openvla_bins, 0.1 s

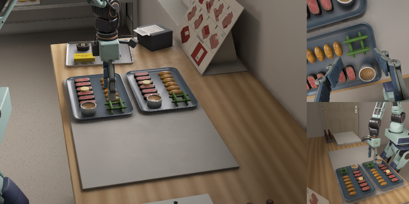R -144 -44 1687, 0 87 50, 23 49 -84, 78. Base. Camera 894, 0 -87 -50

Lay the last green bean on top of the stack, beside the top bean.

127 113 121 128 128 128 216 128 128 128
